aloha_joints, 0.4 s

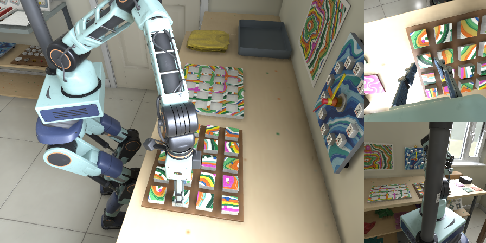R joints 25 51 -51 86 43 63 -70, 332 -472 65, 0 0 -100, 28 96 0, 58. Torso joints 298. Camera 270 -843 712, 13 70 -70, 98 -18 -1
[0.445, 0.896, -0.890, 1.510, 0.752, 1.098, -1.216, 0.42, 0.298]

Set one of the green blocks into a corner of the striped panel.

[0.463, 0.927, -0.861, 1.516, 0.772, 1.058, -1.231, 0.42, 0.298]
